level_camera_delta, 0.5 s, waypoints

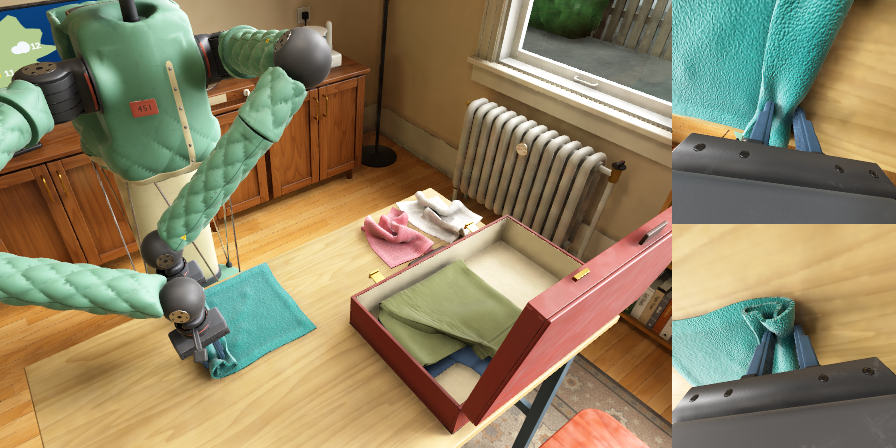R -268 919 659, 12 99 8, -82 14 -55, 27. L -346 919 805, 12 99 7, -82 14 -55, 27. Base. Camera 939, 0 63 78, 100 -1 0

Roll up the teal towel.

R511499506501500500479 L511500507501500500479 B500500500
